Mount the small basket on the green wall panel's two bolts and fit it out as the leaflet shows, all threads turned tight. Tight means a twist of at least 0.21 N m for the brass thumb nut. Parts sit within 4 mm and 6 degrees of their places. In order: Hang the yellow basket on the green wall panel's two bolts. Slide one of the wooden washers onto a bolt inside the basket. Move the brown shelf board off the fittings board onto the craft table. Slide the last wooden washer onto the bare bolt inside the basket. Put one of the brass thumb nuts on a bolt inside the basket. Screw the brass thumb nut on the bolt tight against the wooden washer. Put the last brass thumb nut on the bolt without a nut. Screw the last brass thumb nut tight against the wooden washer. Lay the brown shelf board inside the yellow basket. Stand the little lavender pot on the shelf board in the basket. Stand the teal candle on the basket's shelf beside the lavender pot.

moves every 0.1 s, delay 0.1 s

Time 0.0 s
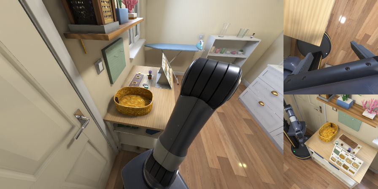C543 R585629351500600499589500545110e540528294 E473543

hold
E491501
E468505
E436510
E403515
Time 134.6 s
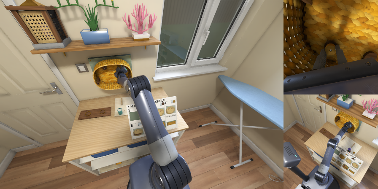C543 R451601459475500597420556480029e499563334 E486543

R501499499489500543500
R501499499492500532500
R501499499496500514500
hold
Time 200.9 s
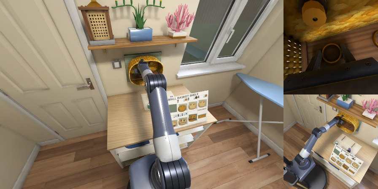C543 R495624463483572567597500525055e519565341 E486543

hold
hold
R500499499500500500514
hold
hold
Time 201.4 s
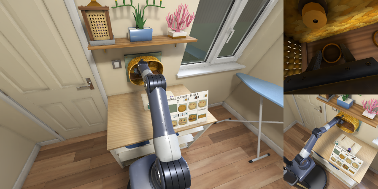C543 R494624463483572567597500525055e519566342 E486543

hold
R502498496
R504495490
R505490483
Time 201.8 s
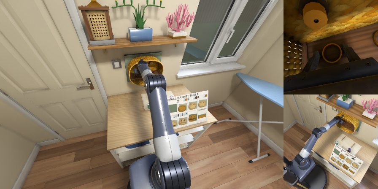C543 R494624463483572567597500525068e519565341 E486543

R507486476
R508485472
R508486472
R506488476
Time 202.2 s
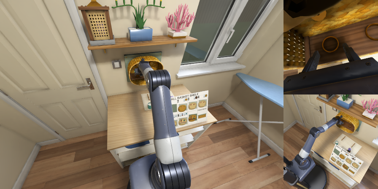C543 R497619454483572567597500525068e521555333 E486543

R505491483
R503495490
R502497495
R501499498
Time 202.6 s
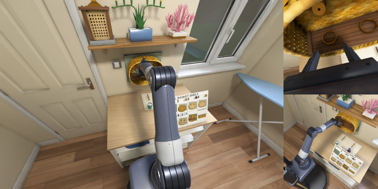C543 R499615446483572567597500525068e522548327 E486543

hold
hold
R507503496499504500497
R516508493497508499500
R525513490495513498500
